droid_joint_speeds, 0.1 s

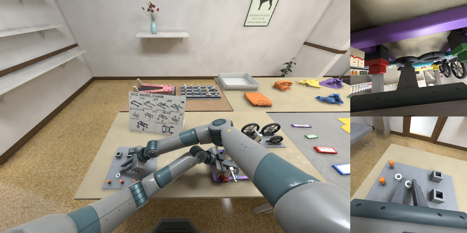R joints 67 -1 -111 86 -108 19 -6, 434 306 17, -11 76 -64, 99 14 0, 21. L joints 25 -5 -58 87 -128 53 -38, 434 -339 38, -2 -87 -50, 100 -3 0, 0. Torso joints 804. Base. Head 0 43. Camera 139 0 709, 73 0 -68, 0 -100 0

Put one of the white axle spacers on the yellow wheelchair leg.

[0.02, 0.00, 0.01, 0.02, 0.00, 0.02, 0.01, 1.00, 0.00, 0.00, 0.00, 0.00, 0.00, 0.00, 0.00, 1.00, 0.000, 0.000, 0.000, 0.00, 0.00, 0.00]
